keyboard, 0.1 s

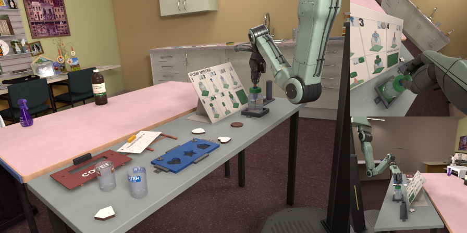R 384 277 1360, 1 100 3, 33 -3 94, 13, tips 20 41 148, 32 73 149, 9 73 149, -13 51 68. Base. Camera 458, -3 31 95, 100 9 0

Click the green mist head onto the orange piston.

> f3 x13 thumb 1 1 -1 middle 0 1 1
